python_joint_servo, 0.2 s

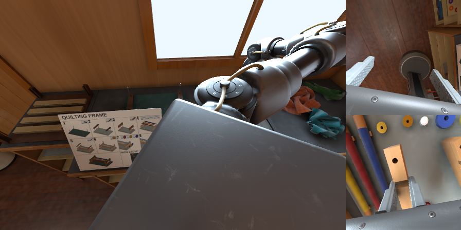R joints 79 127 -112 87 -60 8 21, -14 -749 128, 0 1 -100, -50 86 1, 22. L joints 136 33 -131 94 -75 36 142, 538 332 418, 0 0 -100, 0 -100 0, 110. Torso joints 861. Base. Head -64 53. Camera 83 -68 699, 26 -55 -80, -90 -44 0
right.servo_j([1.377, 2.219, -1.948, 1.526, -1.048, 0.142, 0.366])
right.gripper.move(0.022)
left.servo_j([2.365, 0.570, -2.285, 1.636, -1.311, 0.629, 2.480])
left.gripper.move(0.110)
torso.move(0.861)
base.move(0.000, 0.000, 0.000)
head.move(-1.120, 0.919)

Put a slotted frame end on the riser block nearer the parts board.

right.servo_j([1.325, 2.076, -1.902, 1.297, -1.068, 0.255, 0.304])
right.gripper.move(0.000)
left.servo_j([2.364, 0.572, -2.287, 1.635, -1.310, 0.628, 2.477])
